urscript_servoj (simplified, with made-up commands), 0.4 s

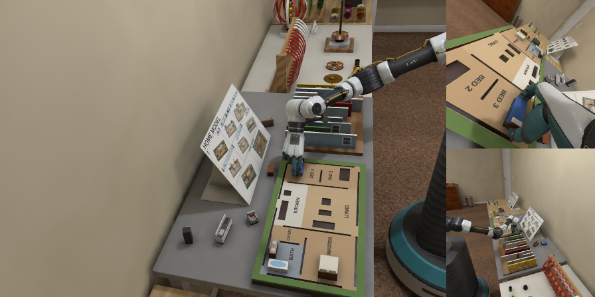R joints 22 57 66 75 -66 -39, 464 -604 49, -1 1 -100, 97 25 -1, 62, tips 15 8 124, 24 86 126, 6 86 125, -10 43 56, -22 42 51. Torso joints 331. Base. Camera 1519 -162 1078, -63 -47 -62, -51 85 -12
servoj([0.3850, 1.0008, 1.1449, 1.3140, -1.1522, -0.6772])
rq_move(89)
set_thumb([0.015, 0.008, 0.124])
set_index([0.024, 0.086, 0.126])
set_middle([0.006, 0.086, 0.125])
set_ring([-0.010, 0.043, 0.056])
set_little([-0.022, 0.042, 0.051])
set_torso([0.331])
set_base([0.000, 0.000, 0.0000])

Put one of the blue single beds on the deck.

servoj([0.3835, 0.9966, 1.1437, 1.3107, -1.1489, -0.6784])
rq_move(83)
set_thumb([0.015, 0.006, 0.124])
set_index([0.024, 0.088, 0.126])
set_middle([0.006, 0.088, 0.125])
set_ring([-0.011, 0.043, 0.056])
set_little([-0.021, 0.041, 0.052])
